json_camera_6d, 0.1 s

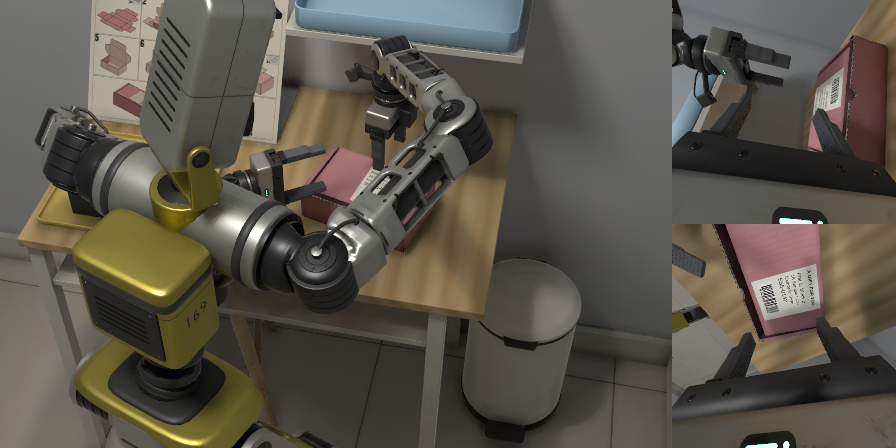R 97 -136 1938, 1 71 71, 47 -63 62, 79. L -32 -100 1919, 93 -27 25, 1 71 71, 80. Base. Camera 1457, -1 -71 -71
{"right": {"position": [0.097, -0.136, 1.938], "rotation": [-0.885, -0.323, 0.336, 0.466, -0.629, 0.623], "gripper": 0.079}, "left": {"position": [-0.032, -0.100, 1.919], "rotation": [0.368, 0.654, -0.661, 0.012, 0.708, 0.706], "gripper": 0.080}, "base": [0.000, 0.000, 0.000]}

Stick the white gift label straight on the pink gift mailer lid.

{"right": {"position": [0.098, -0.136, 1.938], "rotation": [-0.885, -0.323, 0.336, 0.466, -0.629, 0.623], "gripper": 0.079}, "left": {"position": [-0.051, -0.117, 1.909], "rotation": [0.367, 0.653, -0.662, 0.016, 0.707, 0.707], "gripper": 0.080}, "base": [0.000, 0.000, 0.000]}
